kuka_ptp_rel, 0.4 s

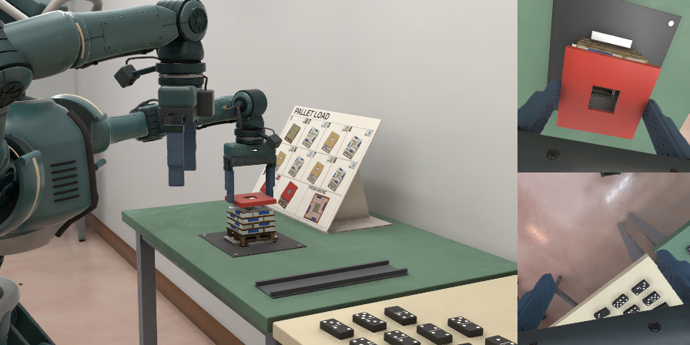R joints 147 50 -115 111 -51 98 -124, 353 -221 272, 0 0 -100, 0 100 0, 110. L joints 87 73 -75 107 -88 101 -27, 415 372 107, 0 0 -100, -87 -48 0, 87. Torso joints 300. Base. Camera 508 -1239 456, -4 98 -18, 100 5 0

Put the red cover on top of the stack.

L: PTP_REL {A1 -0.35, A2 -0.18, A3 -0.13, A4 0.11, A5 -0.23, A6 -0.40, A7 0.25}
L: GRIP(77.9)
